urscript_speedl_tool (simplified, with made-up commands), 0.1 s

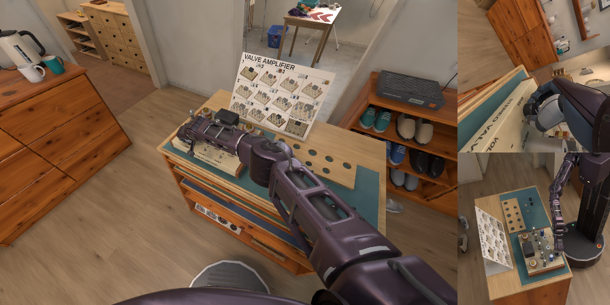R -164 540 485, 12 93 35, -90 -5 43, 15, tips 9 25 103, 19 53 104, 5 52 105, -9 36 47, -18 35 43. Base. Head 5 52. Camera 612, 0 79 62, 100 0 0

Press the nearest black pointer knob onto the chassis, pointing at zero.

speedl(in_tool([-0.019, 0.003, -0.060, 0.00, 0.00, 0.00]), a=5)
rq_move(254)
set_thumb([-0.002, -0.029, 0.010])
set_index([-0.002, 0.020, 0.000])
set_middle([0.005, 0.020, 0.000])
set_ring([0.000, 0.000, 0.000])
set_little([0.000, 0.000, 0.000])
set_base([0.000, 0.000, 0.00])
set_head([0.00, 0.00])
